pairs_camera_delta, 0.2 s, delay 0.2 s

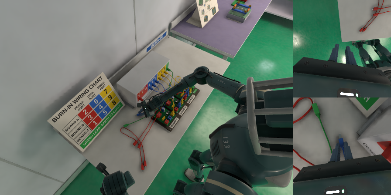R -42 111 1175, -51 41 76, -30 -91 28, 13. L -105 362 675, -6 51 86, 82 -46 33, 22. Base. Camera 1055, 1 -57 -82

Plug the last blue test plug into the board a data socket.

R: position x=-1 y=+0 z=+1 rotation rx=+0.1 ry=+0.1 rz=+0.0 grip=+15 | L: position x=-1 y=+0 z=+0
